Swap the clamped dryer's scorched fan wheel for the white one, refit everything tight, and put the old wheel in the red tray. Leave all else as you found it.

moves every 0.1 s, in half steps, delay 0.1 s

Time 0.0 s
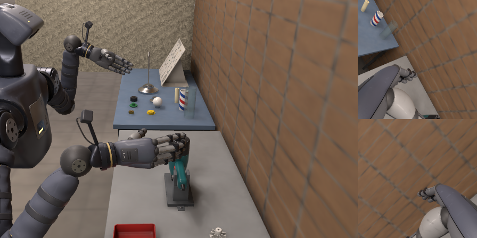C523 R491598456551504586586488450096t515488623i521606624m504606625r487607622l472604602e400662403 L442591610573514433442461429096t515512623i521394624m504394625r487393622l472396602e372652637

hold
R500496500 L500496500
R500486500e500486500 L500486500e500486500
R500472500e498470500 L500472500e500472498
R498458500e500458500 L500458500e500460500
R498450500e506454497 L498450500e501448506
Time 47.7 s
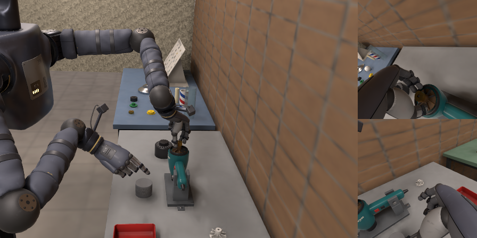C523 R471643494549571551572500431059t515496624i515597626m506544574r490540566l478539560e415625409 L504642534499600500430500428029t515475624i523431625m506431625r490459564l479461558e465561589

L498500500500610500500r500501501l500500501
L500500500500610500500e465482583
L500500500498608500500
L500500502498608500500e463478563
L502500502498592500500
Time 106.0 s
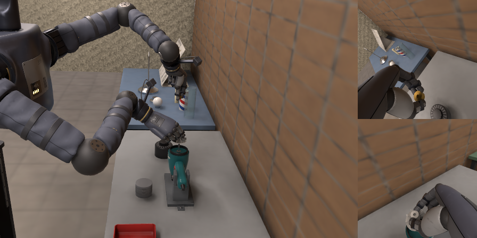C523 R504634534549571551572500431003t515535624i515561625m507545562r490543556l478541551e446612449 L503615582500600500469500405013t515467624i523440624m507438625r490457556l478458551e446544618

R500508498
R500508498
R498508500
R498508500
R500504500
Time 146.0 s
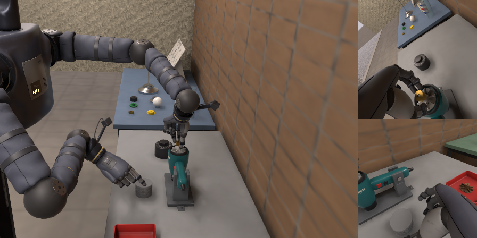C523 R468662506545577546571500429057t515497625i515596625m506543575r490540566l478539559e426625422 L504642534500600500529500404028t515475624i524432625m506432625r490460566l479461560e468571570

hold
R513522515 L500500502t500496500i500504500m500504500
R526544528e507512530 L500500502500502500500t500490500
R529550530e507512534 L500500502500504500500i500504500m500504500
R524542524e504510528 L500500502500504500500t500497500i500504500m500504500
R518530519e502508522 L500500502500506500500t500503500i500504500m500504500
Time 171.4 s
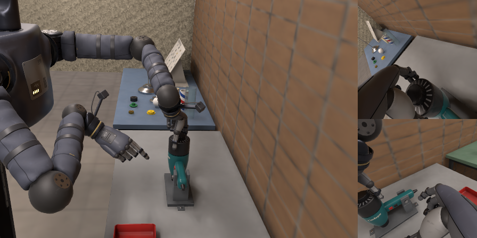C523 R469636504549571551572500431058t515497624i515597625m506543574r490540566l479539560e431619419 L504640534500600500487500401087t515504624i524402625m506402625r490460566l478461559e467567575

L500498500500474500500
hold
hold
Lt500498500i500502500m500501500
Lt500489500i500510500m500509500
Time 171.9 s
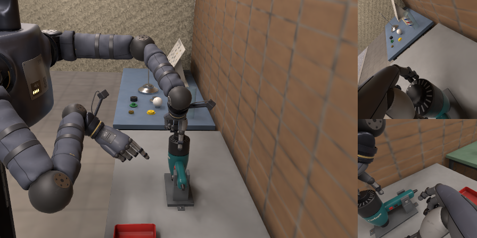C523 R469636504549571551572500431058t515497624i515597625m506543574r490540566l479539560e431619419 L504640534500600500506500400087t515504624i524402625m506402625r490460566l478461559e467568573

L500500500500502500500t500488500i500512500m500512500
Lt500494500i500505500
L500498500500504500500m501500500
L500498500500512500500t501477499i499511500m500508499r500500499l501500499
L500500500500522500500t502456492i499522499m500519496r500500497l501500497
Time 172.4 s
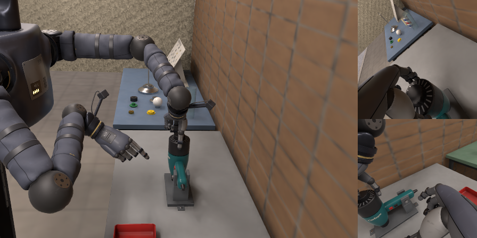C523 R469636504549571551572500431058t515497624i515597625m506543574r490540566l479539560e431619419 L504640534500600500503500400072t516496624i524410625m506410626r490460566l478461559e467567574

L500500500500540500500t504443483i498530497m499527494e498482518
L500500500500560500500t504445484r500500497l501500497
L500500502500582500500t504448485m500526494r500500497
L502500502500598500500t503454489i498526498m501523496l500500498e489464555
L502500500500606500500t502462493i499521499m501519497r500500497l500500498
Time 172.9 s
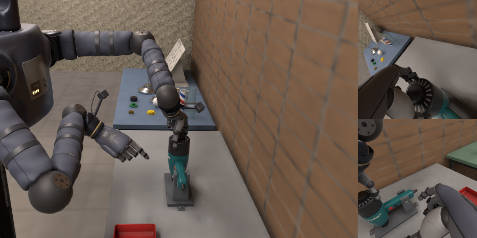C523 R469636504549571551572500431058t515497624i515597625m506543574r490540566l479539560e431619419 L504640534500600500452500412067t515493625i523410625m505411625r490460561l479461555e466561584

L502500500500608500500t502470496i499516499m500514498l500500498
L502500500500608500500t502480498i499512500m500510499r500499497l500499498e471478585
L500500498500608498500t501486499i500509500m500507499l500499498
L500500498500608498500t501489500i500507501m501505500r499499498l500499498e463484579
L500500498500606500500t501486500i500508500m501506499r499499499l500499499
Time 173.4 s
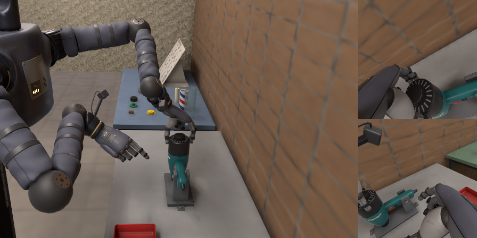C523 R469636504549571551572500431058t515497624i515597625m506543574r490540566l479539560e431619419 L504640535500600500400500493069t515495624i524410625m506411625r490459557l479460552e458556605

L498500498500600502500t502476499i499513500m500510499r499498500e470478547
L496502496498594502500t503461494i499521499m500518497l500500501e480464520
L498500496498578500500t505445484i498531496m500527494r500499500e491452493
L498500496498556500500t506445483m500528494
L498500496500542500500r500500499l500499499
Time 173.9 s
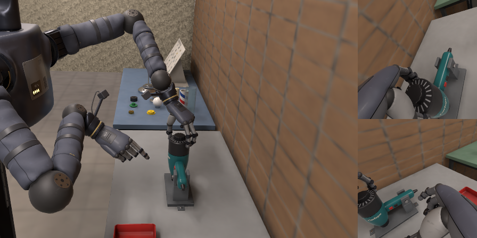C523 R469636504549571551572500431058t515497624i515597625m506543574r490540566l479539560e431619419 L504640535500600500426500568067t514493624i524411625m506411625r490457557l478459552e454546608

L498500496500536500500t506449485i498529496m500526494e500510504
L498500496500536500500t505456490i498525498m500522496r500499499
L498500496498538500500t505464493i498520499m500518497r500499499l500500499e495574541
L498500496500548500500t504472496i499515499m500513498r500499498e495594539
L498500498500560502500t503481499i499510500m501508499
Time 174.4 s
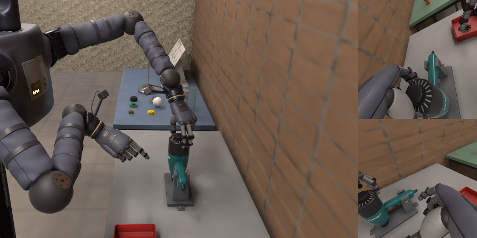C523 R469636504549571551572500431058t515497624i515597625m506543574r490540566l479539560e431619419 L505640535500600500454500589068t515494624i523411625m505412625r490457556l478458551e453558614

L496500498498568502500t502487500i500507500m501505500
L496500498498580500500t502490500i500506500m501504500r500500501l501500500
L496500498500596500500t502488500i500507500r500501501l501500501
L496500498500606500500t502477499i499512500m501510499r500501502l501501502e544532422
L496500498500610500500t504462494i499520499m500518497r500501502
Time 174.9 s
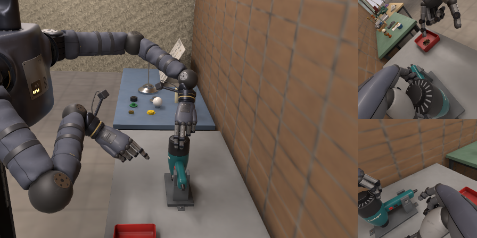C523 R469636504549571551572500431058t515497624i515597625m506543574r490540566l479539560e431619419 L505640534500600500525500597070t515496624i523411625m506411625r490457556l478458551e459574606

L496498498500610500500t505448486i498528497m500525494
L496500500502610500500i498527497m500524495r500500499e533506391
L496498500502610500500t505450487i498525497m500522495l500499499
L496498500502610500500t504454490i499523498m500520496r500499499
L496498500502596500500t502462493i499519499m501516497r500499499e511494417
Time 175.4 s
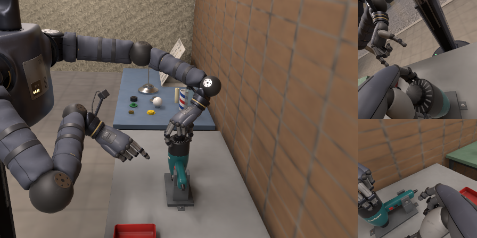C523 R469636504549571551572500431058t515497624i515597625m506543574r490540566l479539560e431619419 L505640534500600499595500532067t517495625i523412625m505413625r490457556l478459551e467576578

L496498502504578500500t498470496i500515499m502511498
L496498504504552500500t492478498i501511500m502506499l500500499
L499498506t489483499i502508501m502503500
L499498506502508500500t485487499i502506500m503501500
Lt486485499i501506500m503504499l501500501
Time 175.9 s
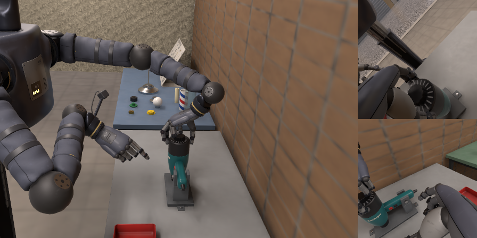C523 R469636504549571551572500431058t515497624i515597625m506543574r490540566l479539560e431619419 L504640534499600499599500486069t523496624i523412626m505412626r490457556l478458550e467575571

Lt492476498i500509500m501508499r500501501
Lt495488500i500504500m500504500r500500501
Lt501500500i500499500m499500500r500500499l499500499
Lt501502500i500498500m499498500
Lt500503500i500496500m499497500r500500499l500500499
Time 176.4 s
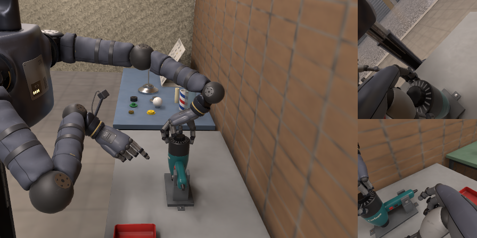C523 R469636504549571551572500431058t515497624i515597625m506543574r490540566l479539560e431619419 L504640535499600499599501485071t523498624i524412625m506412625r490457556l477458551e467575570

Lt499503500i500495500m500495500
L502500500t497507500i500491500m500492500r500501503l501500501
L502484502t495511499i500489500m501488500r500501504l501502505
L500458504t495508500r500502507l501502504
L497434510500496498500t496503500i500496500l501502506e500458528
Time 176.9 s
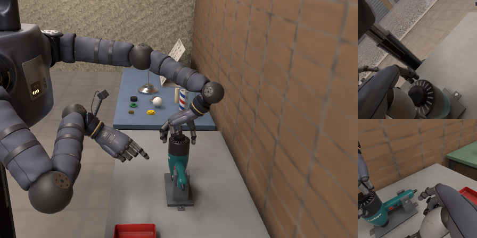C523 R469636504549571551572500431058t515497624i515597625m506543574r490540566l479539560e431619419 L504638534500600500599500484095t519509624i524399625m506400626r490458559l478460553e468573571

L490422521500488500500t497499500r500500504e496450545
L481432538500478500500r500500502l500500504
L472454551500470500500r500500502l500500502
L469468557500464500500l500500502
L469474559500462502500r500500502
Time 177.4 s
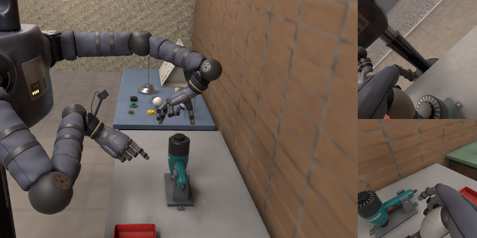C523 R469636504549571551572500431058t515497624i515597625m506543574r490540566l479539560e431619419 L500622543501600500600499501096t515509624i524398626m506397625r490459565l478461559e464564590

L469474557500464502500r500501501
L470478553500466500500e467486579
L476482544500472500500e467484565
L481486534500478502500
L488492521500486502500
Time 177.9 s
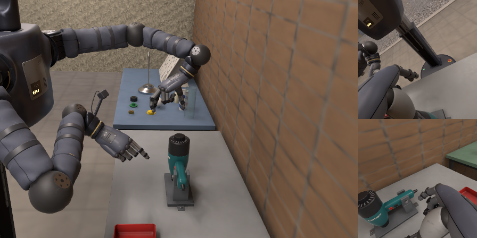C523 R469636504549571551572500431058t515497624i515597625m506543574r490540566l479539560e431619419 L492616556501600500595499531096t515509624i524398626m506397625r490460566l478461560e456561609

hold
hold
hold
L500500500
hold
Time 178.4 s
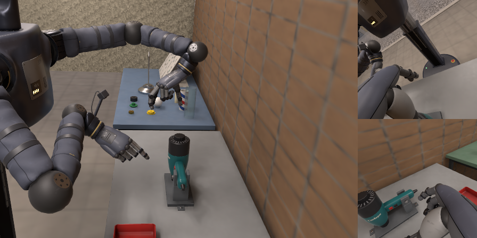C523 R469636504549571551572500431058t515497624i515597625m506543574r490540566l479539560e431619419 L491615558500600500594500535096t515509624i524398626m506397625r490460566l478461560e455561611

hold
hold
hold
hold
hold
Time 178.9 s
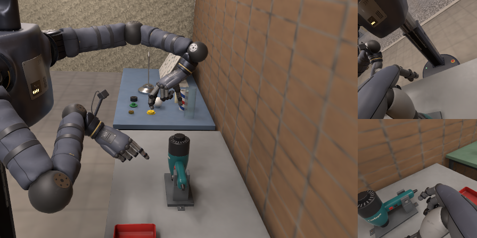C523 R469636504549571551572500431058t515497624i515597625m506543574r490540566l479539560e431619419 L491615558500600500594500535096t515509624i524398626m506397625r490460566l478461560e455561611

hold
hold
hold
hold
hold
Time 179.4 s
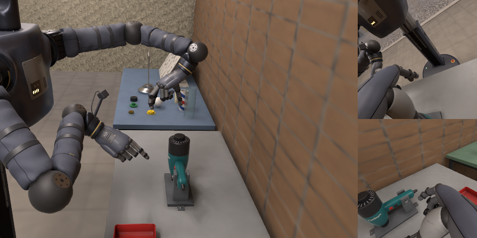C523 R469636504549571551572500431058t515497624i515597625m506543574r490540566l479539560e431619419 L491615558500600500594500535096t515509624i524398626m506397625r490460566l478461560e455561611

done
